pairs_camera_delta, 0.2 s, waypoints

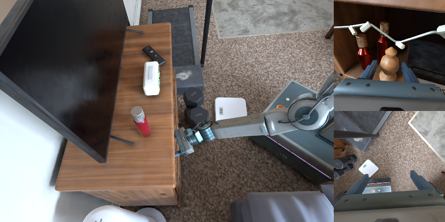R 489 -802 1087, 10 51 85, 70 -65 31, 110. L -11 174 882, -88 43 20, -28 -81 52, 64. Camera 1399, -10 -51 -85

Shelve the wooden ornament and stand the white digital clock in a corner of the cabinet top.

R: position x=+0 y=+0 z=+0 rotation rx=+0.0 ry=-0.1 rz=+0.1 | L: position x=+56 y=-21 z=-6 rotation rx=-0.1 ry=-0.3 rz=-0.6
